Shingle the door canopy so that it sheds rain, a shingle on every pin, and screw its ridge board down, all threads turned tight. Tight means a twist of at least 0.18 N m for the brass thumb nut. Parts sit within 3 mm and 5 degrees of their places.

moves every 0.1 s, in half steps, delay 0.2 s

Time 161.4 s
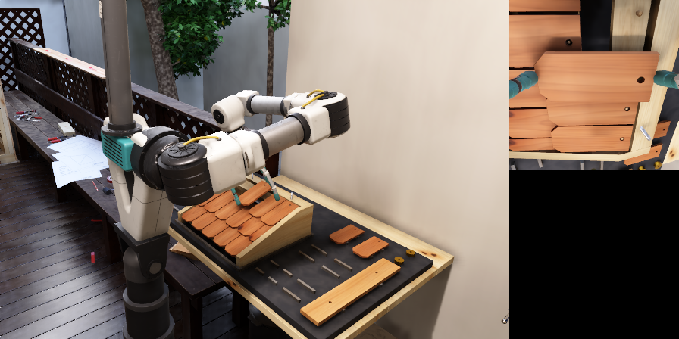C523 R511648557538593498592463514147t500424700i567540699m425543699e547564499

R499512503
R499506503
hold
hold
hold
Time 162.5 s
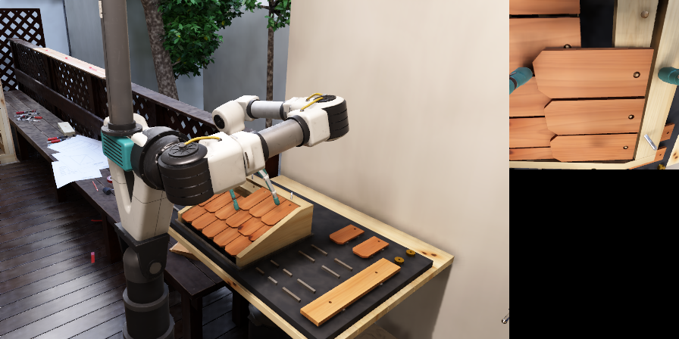C523 R511651558538592497592463513159t500415700i575544699m425543699e547566500

hold
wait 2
R499476496t500499500i501500500
R508456490
R539440483497500502500
R575440478495500503500
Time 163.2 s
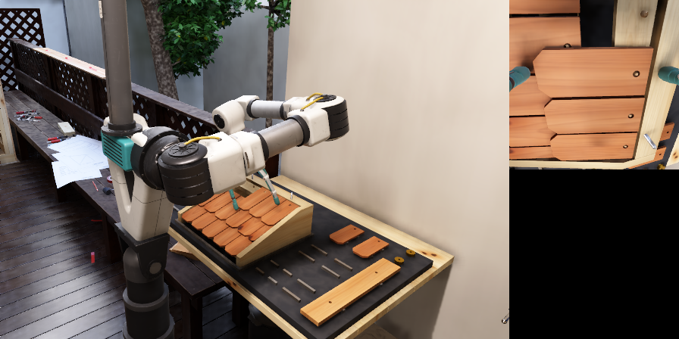C523 R511650558538593497592463513159t500414699i574543700m425543699e547566500

R611448475493500507500
R636458476493500507500
R646468476492500510500
R650474476492500510500
R651480477491500511500
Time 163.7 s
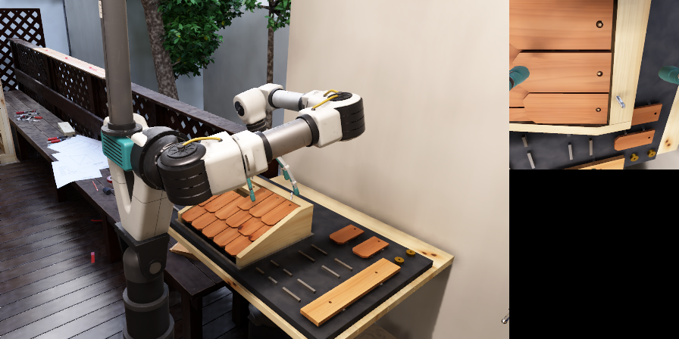C523 R528641553535594494593467515160t500413699i575543700m425543699e553561488

R654486478491500511500
R654498478491500511500
R652510479491500511500
R647530478490500510500
R640548478490500510500
